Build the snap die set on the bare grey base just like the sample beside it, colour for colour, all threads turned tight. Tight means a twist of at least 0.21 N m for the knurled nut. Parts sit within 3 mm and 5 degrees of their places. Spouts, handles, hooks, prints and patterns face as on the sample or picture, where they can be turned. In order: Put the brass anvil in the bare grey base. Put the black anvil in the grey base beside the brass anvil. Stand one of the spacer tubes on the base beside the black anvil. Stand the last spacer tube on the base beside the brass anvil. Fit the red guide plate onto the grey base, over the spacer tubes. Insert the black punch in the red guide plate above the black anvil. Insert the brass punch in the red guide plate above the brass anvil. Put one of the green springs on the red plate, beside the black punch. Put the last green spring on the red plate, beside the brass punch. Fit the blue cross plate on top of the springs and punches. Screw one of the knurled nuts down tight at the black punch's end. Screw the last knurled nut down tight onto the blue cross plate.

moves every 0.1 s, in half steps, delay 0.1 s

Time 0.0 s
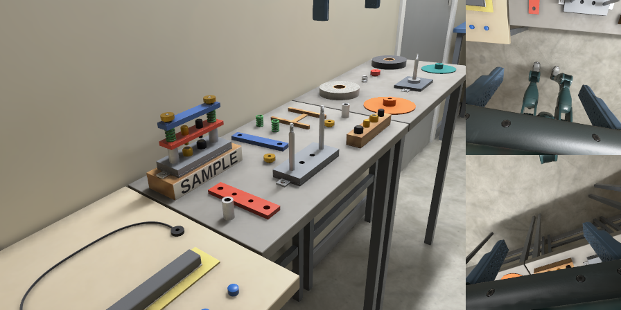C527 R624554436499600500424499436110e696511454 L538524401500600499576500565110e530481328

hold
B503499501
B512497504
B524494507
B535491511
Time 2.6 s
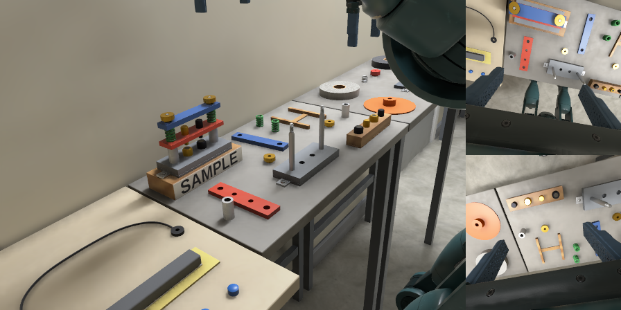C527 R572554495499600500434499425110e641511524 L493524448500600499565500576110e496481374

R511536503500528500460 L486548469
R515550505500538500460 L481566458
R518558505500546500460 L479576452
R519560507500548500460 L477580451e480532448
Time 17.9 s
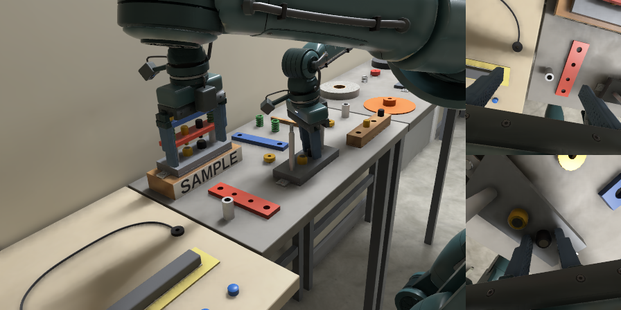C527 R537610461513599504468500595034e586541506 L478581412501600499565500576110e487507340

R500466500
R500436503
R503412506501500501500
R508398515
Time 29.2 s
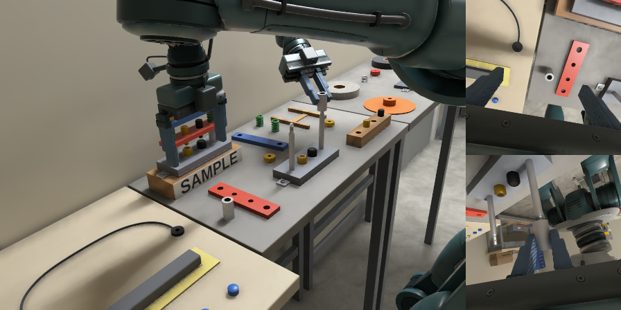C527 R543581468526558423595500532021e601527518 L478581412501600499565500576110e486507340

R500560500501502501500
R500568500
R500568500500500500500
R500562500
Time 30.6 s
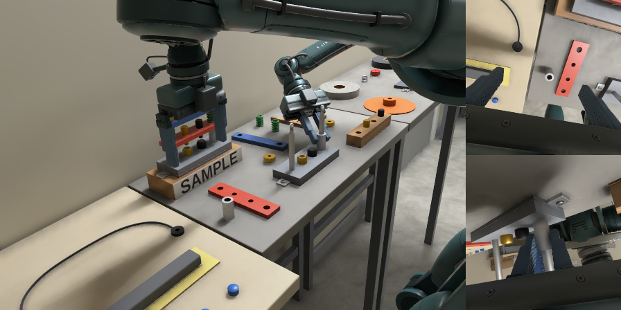C527 R543605468526558423595501532023e597540513 L478581412501600499565500576110e486507340

hold
hold
hold
R500486500 L503502500500500500460
R501466501e504472510 L504506499500500500460
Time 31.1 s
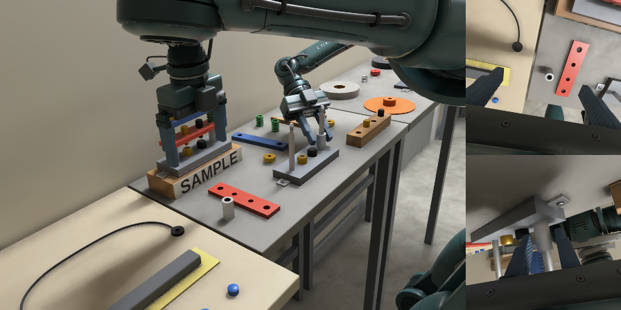C527 R543605468526558423595501532033e597540513 L478581412501600499565500576110e486507340

R501436507501500501500 L509512498500500500460
R501414516505498503500 L511516498500500500460
R504406531509496508500 L516518499500500500460
R509414549513494512500 L516520499500500500460
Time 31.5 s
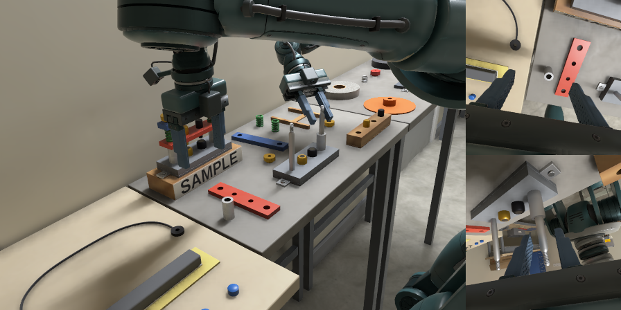C527 R544590470525561425594502533033e599532516 L480584412500600499565500576075e486508340

R513432566519492518500 L514520498500500500467
R521452578524488521500 L516520497
R529472581530486522500 L516520497
R538486579531484523500 L514520498
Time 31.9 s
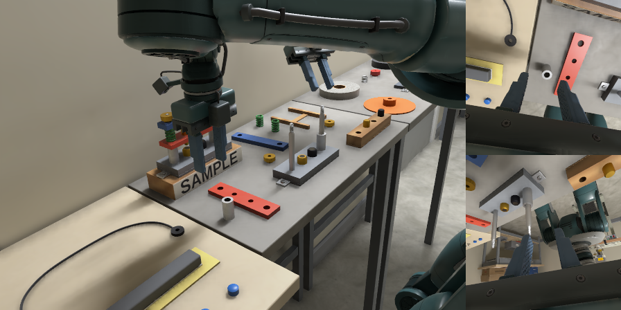C527 R547576485520575437591509540033e608520521 L483588411500600499565500576039e486509340

R546500569533482525500 L514520498e497514500
R552508561534480523500 L516522499e497516500
R561512550536480522500 L513522499e497514503
R569512541536480519500 L510522499
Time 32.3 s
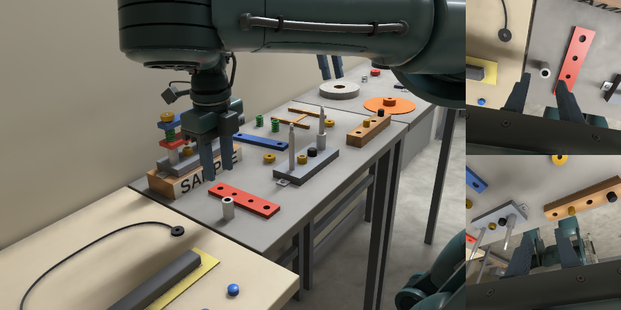C527 R557577500512591461583513555033e622513524 L486593411500600499565500576038e486512340

R576512528534480518500 L510522499
R580512517533482516500 L509522498
R579510507532482515500 L506522500
R574508501529484512500 L503520500
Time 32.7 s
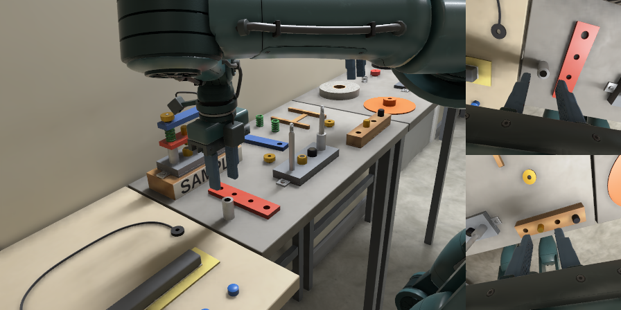C527 R574579505503599486572507569033e643512524 L488597411500600499565500576038e485514341

R554506497521488505500 L500516500
R534504496513492502500 L500510500
R514502498e514496495
R504500499
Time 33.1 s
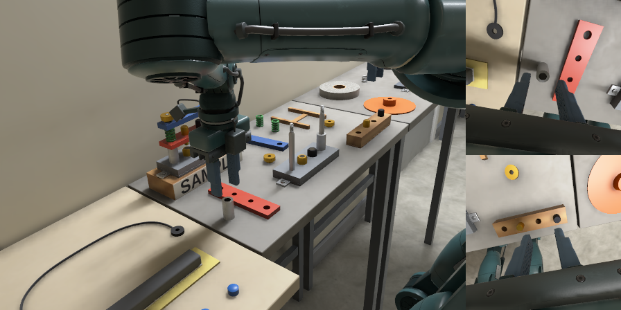C527 R584580505499600500566501575033e657514521 L489600411500600499565500576038e485515342

hold
hold
L501514499
L501528499
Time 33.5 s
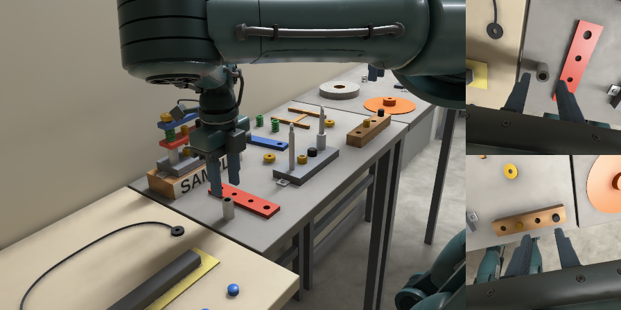C527 R585580505499600500566500575033e657513521 L489600411500600499565500576038e485516342

L501534499
L501532499
L500524500
L500514500
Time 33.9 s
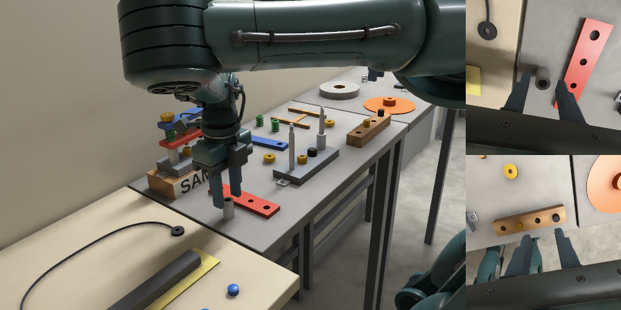C527 R585580505499600500566500575033e657513521 L489607410500600499565500576038e484518344

L500506500
hold
hold
hold
L500500500500500500462
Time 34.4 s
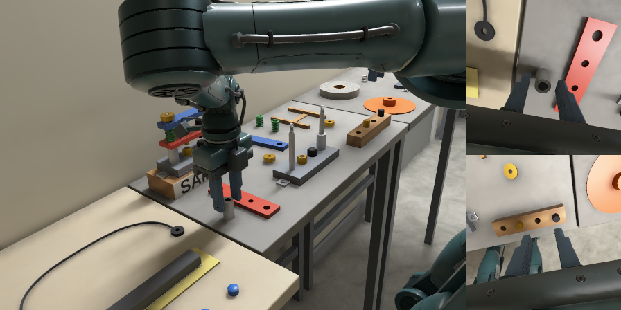C527 R585580505499600500566500575033e657513521 L489609410500600499565500576038e484519344

hold
hold
hold
hold
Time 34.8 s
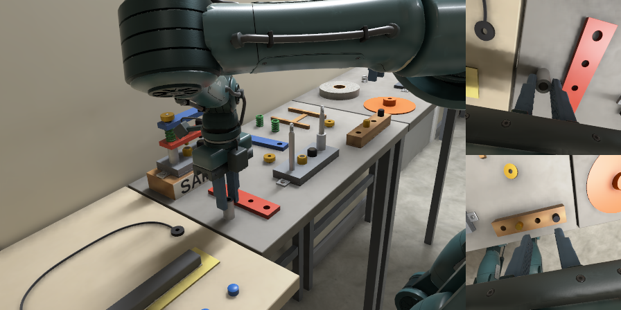C527 R585580505499600500566500575033e657513521 L489609410500600499565500576021e484519344

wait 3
L500486500
L503470503
L513448515
L530434527
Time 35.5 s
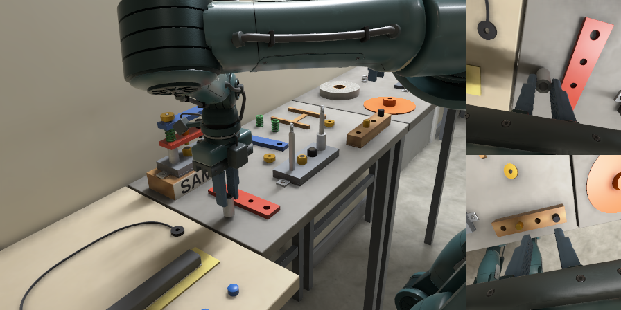C527 R584580505499600500566500575033e657513521 L489606411500600499565500576021e484518344

L544432544
L554440551
L556442554
L558444556
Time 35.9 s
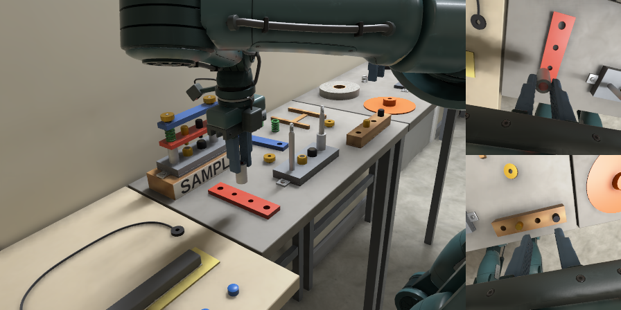C527 R585580505499600500566500575033e657513521 L496593418500600499565500576021e483512350

L558444556
L558444556e508462566
L558442556e512460564
L558444556e516464566
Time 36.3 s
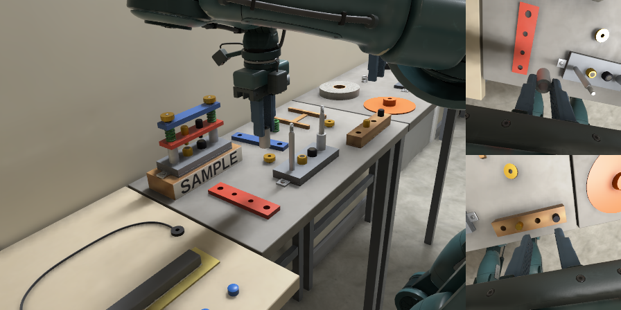C527 R584580505499600500566500575033e657513521 L510580431500600499565501576021e484506364

L555456553e518472565
L550468547e518480559
L532492530e512494540
L515512514e505504520
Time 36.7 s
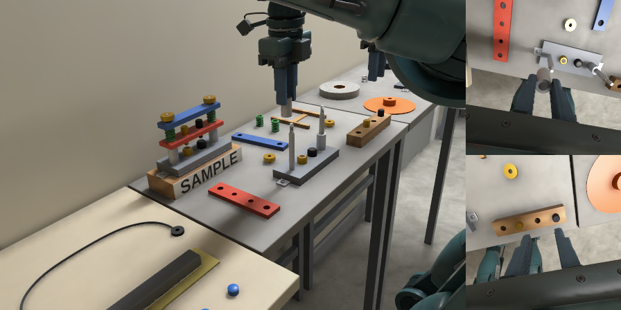C527 R585580505499600500566500575033e657513521 L522570443500600499565501576021e488499378

L503516503
hold
hold
hold
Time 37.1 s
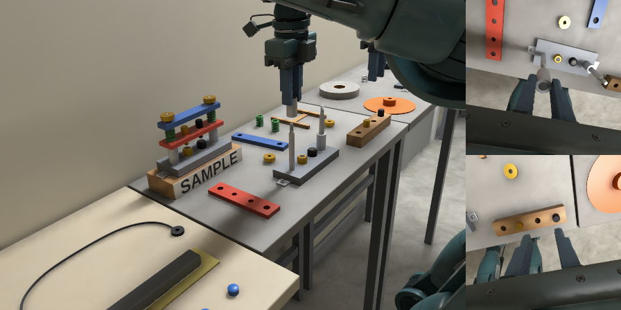C527 R585580505499600500566500575033e657513521 L523572444500600499565500576021e488500381

L499512501
L497524500
L497528500
L500526500
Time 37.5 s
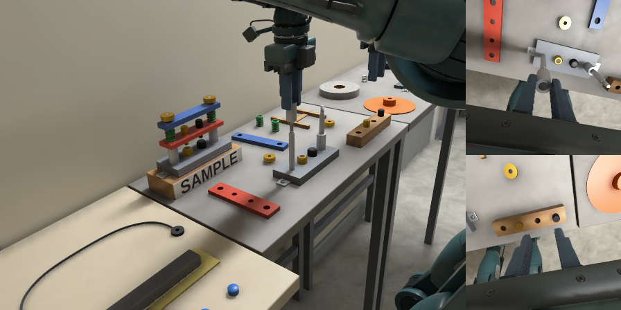C527 R585580505499600500566500575033e657513521 L523575445500600499565500576021e488501381

L500530500
L500536500
L500548500
L500560500
